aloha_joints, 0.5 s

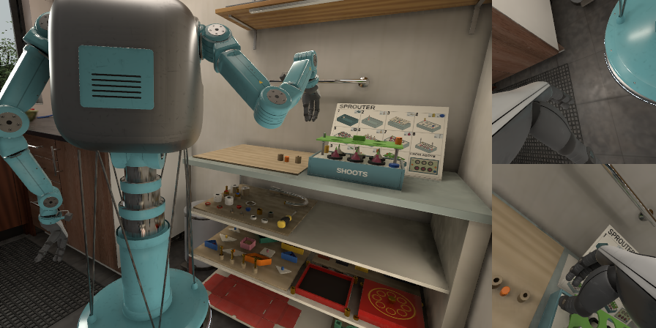R joints -33 27 82 128 54 -91 10, 172 -609 961, 0 -1 -100, 72 -69 1, 27, tips 15 25 124, 24 67 126, 7 68 125. L joints -17 27 -38 58 -10 -25 49, 28 340 444, -54 17 -83, -84 -1 54, 96, tips 15 12 123, 21 -106 124, 4 -106 125. Torso joints 293. Base. Camera -840 -263 1007, 97 -10 -23, -9 -100 4
[-0.292, 0.478, -0.655, 1.021, -0.177, -0.445, 0.859, 1.00, 0.015, 0.012, 0.123, 0.021, -0.106, 0.124, 0.004, -0.106, 0.125, -0.584, 0.477, 1.433, 2.229, 0.947, -1.581, 0.167, 0.28, 0.015, 0.025, 0.124, 0.024, 0.067, 0.126, 0.007, 0.068, 0.125, 0.293, 0.000, 0.000, 0.000]

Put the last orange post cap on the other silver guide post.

[-0.292, 0.477, -0.655, 1.020, -0.177, -0.445, 0.859, 1.00, 0.015, 0.012, 0.123, 0.021, -0.106, 0.124, 0.004, -0.106, 0.125, -0.540, 0.358, 1.106, 2.358, 0.744, -1.453, 0.220, 0.29, 0.015, 0.025, 0.124, 0.024, 0.067, 0.126, 0.007, 0.068, 0.125, 0.293, 0.000, 0.000, 0.000]
